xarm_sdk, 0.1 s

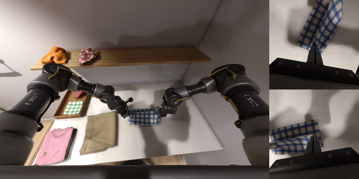R 477 -192 871, 37 3 -93, 8 -100 0, 2. L 463 36 871, 12 -40 -91, -96 -30 0, 2. Base. Head 0 48. Camera 129 0 1525, 67 0 -74, 0 -100 0
right.set_servo_cartesian([477.5, -191.6, 871.2, 180.0, -21.7, 4.8])
right.set_gripper_position(15)
left.set_servo_cartesian([463.2, 36.1, 871.0, -180.0, -24.8, -72.8])
left.set_gripper_position(13)
base.move(0.0, 0.0, 0.0)
head.move(-0.1, 47.9)

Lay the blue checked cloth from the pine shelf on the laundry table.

right.set_servo_cartesian([490.2, -190.8, 859.9, 180.4, -23.7, 4.6])
right.set_gripper_position(23)
left.set_servo_cartesian([475.3, 36.3, 858.7, -179.8, -25.8, -73.9])
left.set_gripper_position(21)
head.move(-0.2, 48.0)
